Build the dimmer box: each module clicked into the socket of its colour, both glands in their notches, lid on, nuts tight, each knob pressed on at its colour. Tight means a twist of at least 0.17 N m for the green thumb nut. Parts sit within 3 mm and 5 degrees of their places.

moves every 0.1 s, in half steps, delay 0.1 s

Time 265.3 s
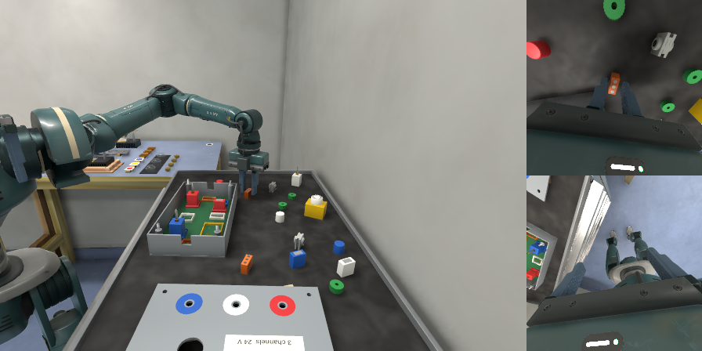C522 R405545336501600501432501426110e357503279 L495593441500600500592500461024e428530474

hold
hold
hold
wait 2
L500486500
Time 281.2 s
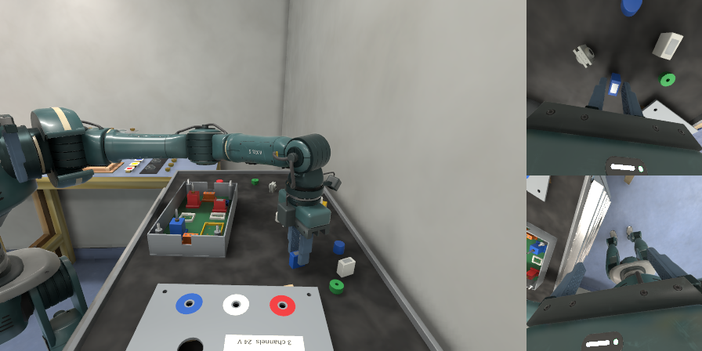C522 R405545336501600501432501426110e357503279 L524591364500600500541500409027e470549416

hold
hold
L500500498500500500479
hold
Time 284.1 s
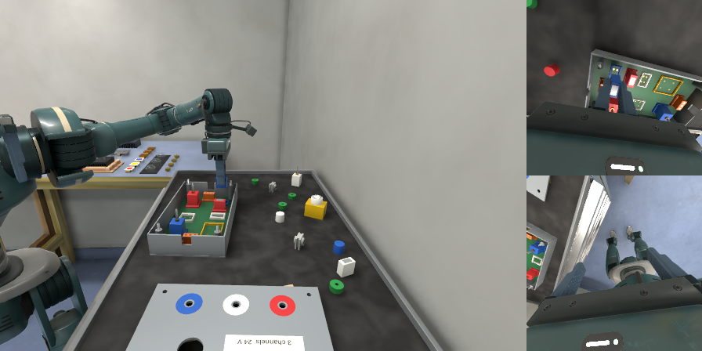C522 R405544336501600501432501426110e357503279 L477578425502600498501498400014e426546478

L500516500502500502500
L500510500
L500506500
L500504500
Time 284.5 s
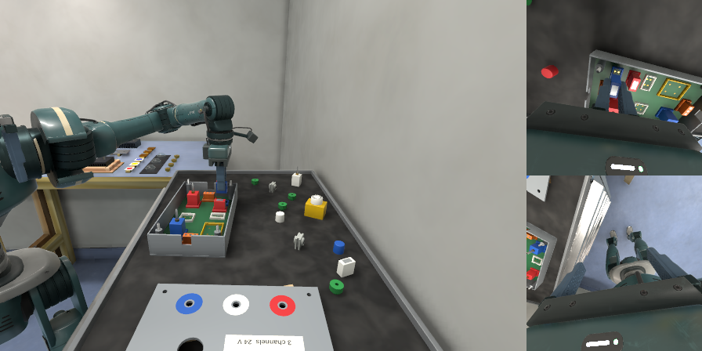C522 R405544336501600501432501426110e357503279 L477582426500600500501500400014e426545478

hold
hold
hold
L500508498
L500526494500502500500
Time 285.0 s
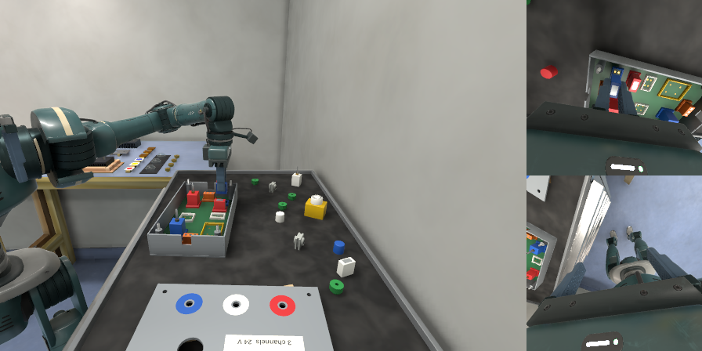C522 R405545336501600501432501426110e357503279 L477583426500600500501500400014e425545478

L500538494500504500500
L500538498
L500534500
L500532500
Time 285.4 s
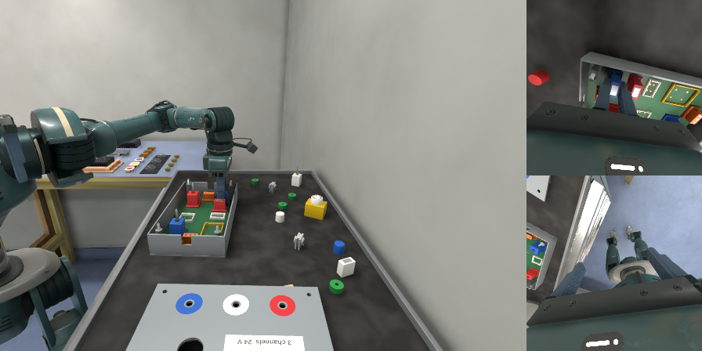C522 R405544336501600501432501426110e357503279 L477589425500600500499500400014e425544478

L500536500
L500540502
L500540502
hold
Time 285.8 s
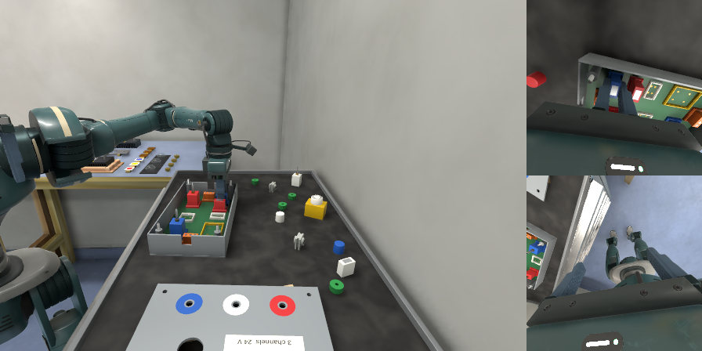C522 R405545336501600501432501426110e357503279 L477591425501600500500500400015e424544478

L500534500
L500536500
hold
hold
L500538502
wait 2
L502504502
L500504500502500504510
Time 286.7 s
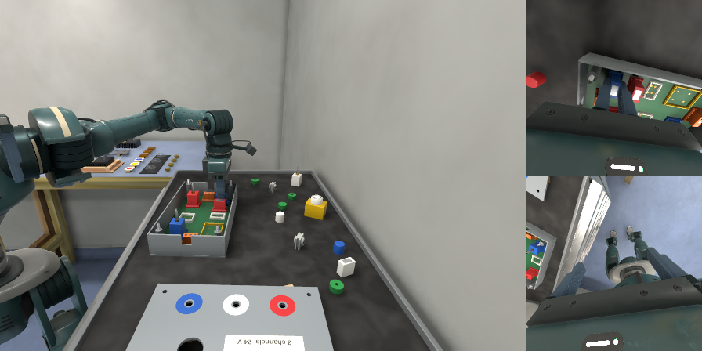C522 R404545336501600501432501426110e357503279 L477591425501600500500500400014e424544478

L500502500500500502506
L496494498
L498476500
L500462500
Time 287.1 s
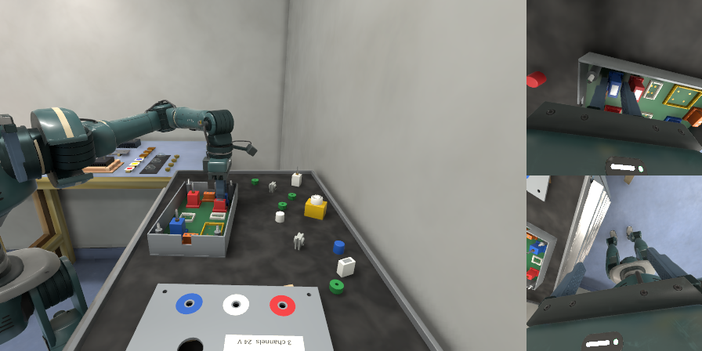C522 R405544336501600501432501426110e357503279 L477590425500600500499500400024e424544478

L502434500
L500414500e519492489
L500420498e517482489
L500446498e512478491
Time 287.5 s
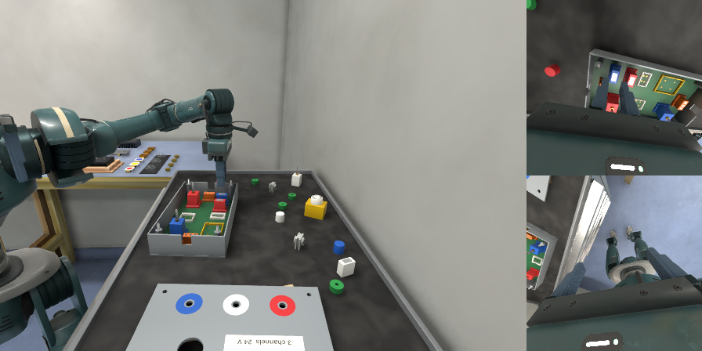C522 R405544336501600501432501426110e357503279 L477576425500600500499500400020e426543477

L500474500
hold
hold
hold
B503501497
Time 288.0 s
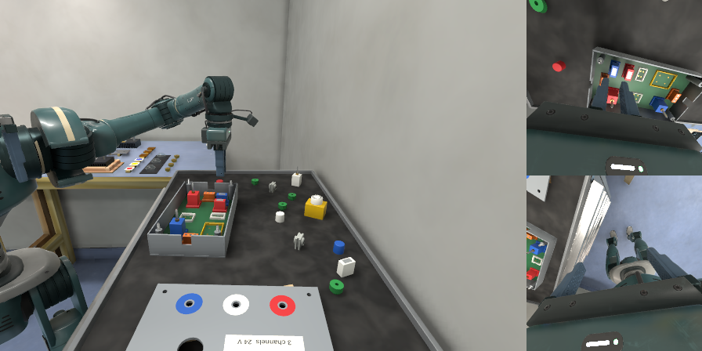C522 R405544336501600501432501426110e357503279 L477571425500600500499500400020e428540476

B509502489
B514502483
B512502486
hold
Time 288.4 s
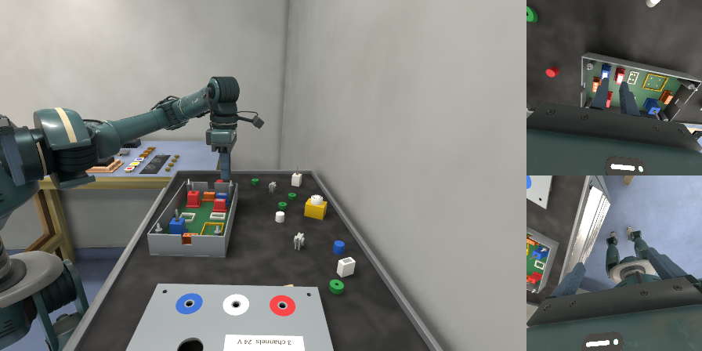C522 R407544332501600501430501428110e357503277 L482571418500600500496500400020e433540472

hold
hold
hold
hold
